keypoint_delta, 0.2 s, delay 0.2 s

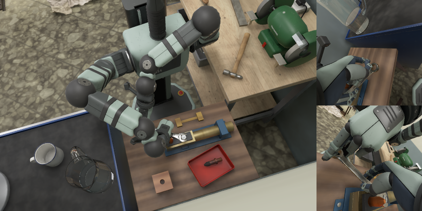R -30 856 268, 1 100 4, 35 -4 94, 14, tips 13 26 105, 20 51 106, 6 52 105, -8 36 47. L -109 841 317, 6 98 20, 26 -21 94, 0, tips 28 -66 79, 24 -90 104, 5 -34 54, -8 -32 49. Base. Camera 937, -6 91 41, 100 6 0

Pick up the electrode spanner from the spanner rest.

R500500500505499512495500487t500510497i499495499m499496499r500500500 L500508501501501499501501499t500500500i501496498m500500500r500500500 B500500500
